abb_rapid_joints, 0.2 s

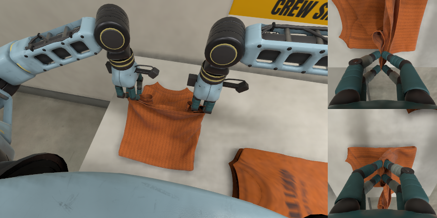R joints 101 30 -98 115 98 -83 -96, 378 -48 993, -1 0 -100, -100 0 1, 0, tips 19 -6 131, 19 8 132, -19 5 132, -19 -11 130. L joints 69 53 -65 126 85 -104 69, 378 172 992, -1 0 -100, -100 0 1, 0, tips 18 5 132, 19 -10 132, -19 -10 132, -19 7 132. Torso joints 712. Base. Head 12 60. Camera 118 14 1395, 48 10 -87, 20 -98 0
T_ROB_R: MoveAbsJ [101.1,29.6,-98.3,114.8,98.0,-83.3,-95.7], vmax, fine, tool0;
T_ROB_R: g_MoveTo 0.0;
T_ROB_R: Set_thumb [18.5,-5.6,131.0];
T_ROB_R: Set_index [18.6,7.5,132.1];
T_ROB_R: Set_middle [-18.6,5.1,131.8];
T_ROB_R: Set_ring [-18.6,-10.9,130.2];
T_ROB_L: MoveAbsJ [69.0,53.0,-65.1,125.9,84.8,-103.8,69.4], vmax, fine, tool0;
T_ROB_L: g_MoveTo 0.0;
T_ROB_L: Set_thumb [18.1,5.1,131.9];
T_ROB_L: Set_index [18.6,-10.4,132.1];
T_ROB_L: Set_middle [-18.6,-9.8,131.7];
T_ROB_L: Set_ring [-18.6,6.6,132.2];
Set_torso [712.1];
Set_base [0.0,0.0,0.0];
Set_head [11.6,60.2];

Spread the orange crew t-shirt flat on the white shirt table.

T_ROB_R: MoveAbsJ [98.4,27.7,-99.4,106.9,97.9,-82.8,-101.9], vmax, fine, tool0;
T_ROB_R: Set_thumb [18.6,7.0,124.7];
T_ROB_R: Set_index [18.6,-14.3,120.3];
T_ROB_R: Set_middle [-18.6,-15.8,120.1];
T_ROB_R: Set_ring [-18.6,7.8,121.7];
T_ROB_L: MoveAbsJ [69.8,50.0,-68.2,117.5,83.4,-102.4,64.3], vmax, fine, tool0;
T_ROB_L: g_MoveTo 0.1;
T_ROB_L: Set_thumb [18.2,-10.3,124.0];
T_ROB_L: Set_index [18.6,12.7,120.6];
T_ROB_L: Set_middle [-18.6,12.0,120.1];
T_ROB_L: Set_ring [-18.6,-16.0,119.4];
Set_base [0.1,0.0,0.0];
Set_head [11.5,60.2];
